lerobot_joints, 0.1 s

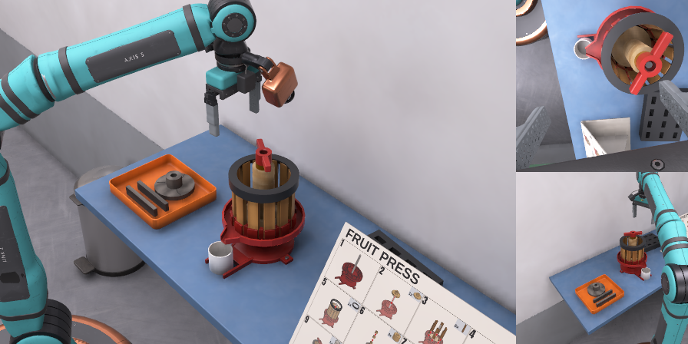R joints 12 -7 81 0 106 51, 536 -101 385, 0 -1 -100, 89 45 0, 110. Camera 114 -1301 1165, 30 75 -59, 93 -37 0
{"j1.pos": 11.8, "j2.pos": -7.5, "j3.pos": 81.4, "j4.pos": -0.5, "j5.pos": 105.6, "j6.pos": 51.0, "grip.pos": 100}

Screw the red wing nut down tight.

{"done": true}
